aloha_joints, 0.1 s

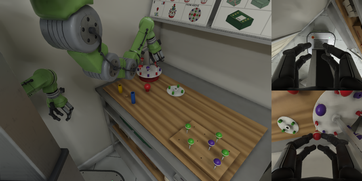R joints 22 29 19 71 121 128 80, 601 -464 162, 16 -30 -94, 88 47 0, 18, tips 18 -16 147, 18 18 147, -18 9 144, -18 -9 144. L joints -39 -55 55 101 44 -125 173, 241 70 25, 0 0 -100, 0 -100 0, 29, tips 18 23 147, 18 -22 146, -18 -22 146, -18 23 146. Torso joints 734. Base. Camera -320 -386 619, 80 7 -60, 5 -100 -6
[-0.675, -0.965, 0.966, 1.755, 0.768, -2.189, 3.014, 0.23, 0.018, 0.023, 0.147, 0.018, -0.022, 0.146, -0.018, -0.022, 0.146, -0.018, 0.023, 0.146, 0.379, 0.502, 0.328, 1.238, 2.114, 2.239, 1.391, 0.14, 0.018, -0.016, 0.147, 0.018, 0.018, 0.147, -0.018, 0.009, 0.144, -0.018, -0.009, 0.144, 0.734, 0.000, 0.000, 0.000]

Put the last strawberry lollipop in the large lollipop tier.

[-0.675, -0.965, 0.967, 1.754, 0.768, -2.189, 3.014, 0.23, 0.018, 0.023, 0.147, 0.018, -0.023, 0.147, -0.018, -0.023, 0.147, -0.018, 0.023, 0.147, 0.381, 0.515, 0.317, 1.226, 2.125, 2.223, 1.402, 0.03, 0.018, -0.009, 0.145, 0.018, 0.009, 0.144, -0.018, 0.008, 0.144, -0.018, -0.009, 0.144, 0.734, 0.000, 0.000, 0.000]
